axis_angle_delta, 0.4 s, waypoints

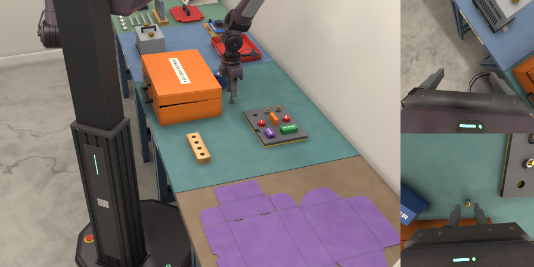R 337 -286 854, 0 0 -100, -73 -68 0, 32. L 338 336 969, 34 0 -94, 0 -100 0, 110. Base. Camera -1229 -908 1817, 74 36 -57, 42 -91 -3

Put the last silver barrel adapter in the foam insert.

right position: -0.1 0.0 -2.7; rotation: -0.55 -0.25 0.80 0.2
left position: 0.0 0.0 0.0
base: 0.0 0.0 0.0
